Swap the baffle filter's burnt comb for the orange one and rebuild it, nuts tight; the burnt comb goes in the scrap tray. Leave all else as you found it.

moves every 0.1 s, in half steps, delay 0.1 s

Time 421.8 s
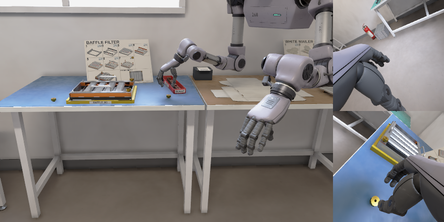C520 R502593607500600500400500502040t515520624i523575625m505574625r487575622l466575609e597566636 L563584422500600500584500554096t515512623i526395624m505394625r484394622l460398603e638551491

R504530501499490502500
R500512500
R500504500
hold
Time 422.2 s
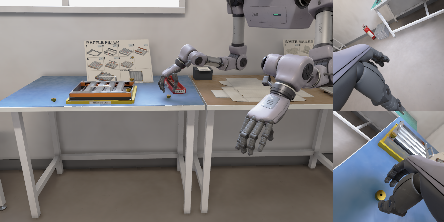C520 R503598607500600500400500496040t515520624i523575625m505574625r487575622l466575609e601565641 L563584422500600500584500554096t515512623i526395624m505394625r484394622l460398603e638551491

hold
hold
hold
R498498499
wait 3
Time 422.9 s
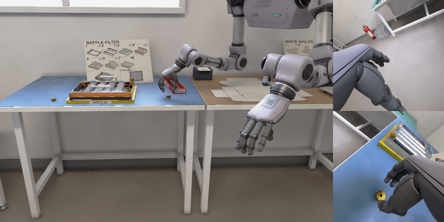C520 R503598607500600500400500496040t515520624i523575625m505574625r487575622l466575609e600565641 L563584422500600500584500554096t515512623i526395624m505394625r484394622l460398603e638551491

R502510501501498498500
R502522501
R502528501
R500528500
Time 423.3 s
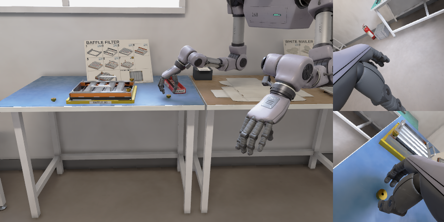C520 R503601607501600500400501495040t515520624i523575625m505574625r487575622l466575609e600565641 L563584422500600500584500554096t515512623i526395624m505394625r484394622l460398603e638551491

R500522500
R500518500
R500510500
hold
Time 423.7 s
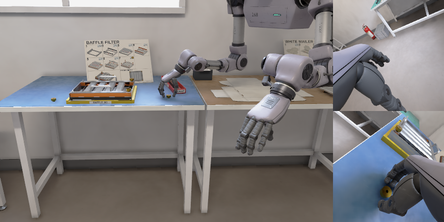C520 R503606607501600500400501495040t515520624i523575625m505574625r487575622l466575609e601565641 L563584422500600500584500554096t515512623i526395624m505394625r484394622l460398603e638551491

hold
Rt500501500i500498500m500498500r500498500l500498500
Rt500504500i500495500m500495500r500495500l501495500
Rm500495500
Rt500504500i500495500m500495500r500495500l501495500
Rt500504500i500495500m500495500r500495500l501495500
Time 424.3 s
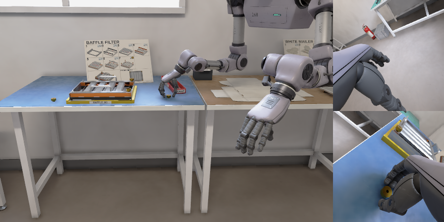C520 R503606607500600500400500495033t515522624i523571625m505570625r487571622l467571609e601565641 L563584422500600500584500554096t515512623i526395624m505394625r484394622l460398603e638551491

Ri500495500m500495500r500495500l501495500
Rt500504500i500495500m500495500r500495500l501495500
Rt500504500i500495500m500495500r500495500l501495500
Rt500504500i500495500m500494500r500495500l501495500
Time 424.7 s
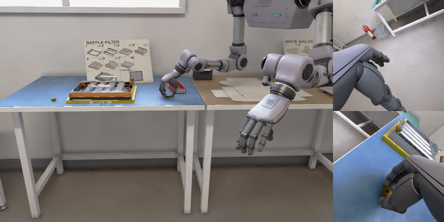C520 R503606607500600500400500495023t515526624i522565625m505564626r488565622l468565609e601565641 L563584422500600500584500554096t515512623i526395624m505394625r484394622l460398603e638551491

Rt500501500i500499500m500499500r500495500l501495500
Rt501507499i500497499m500499499r500496500
Rt501514496i500494498m500497498
Rt501518495i499492497m500495498
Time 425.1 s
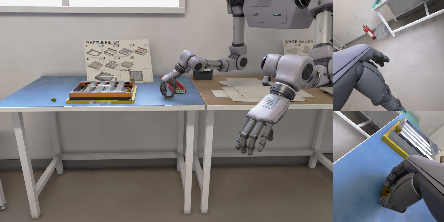C520 R503606607500600500400500495020t515527625i522563626m505562626r488559622l469559609e601565641 L563584422500600500584500554096t515512623i526395624m505394625r484394622l460398603e638551491

R500492500t501516495m500495498
R500480500t502516495i499489497m500493497r500498500l500498500
R497462500500494500500
R496452499500488500500m500492497
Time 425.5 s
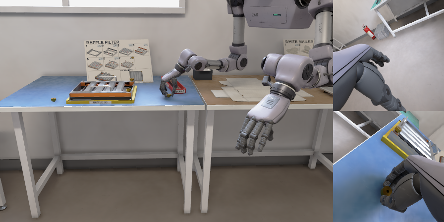C520 R503604607500600500400500495018t515530624i522563625m505563626r488557622l470558609e601565641 L563584422500600500584500554096t515512623i526395624m505394625r484394622l460398603e638551491

R488446499500478500500
R482450497500470500500
R476454495500466500500
R475460494500464500500
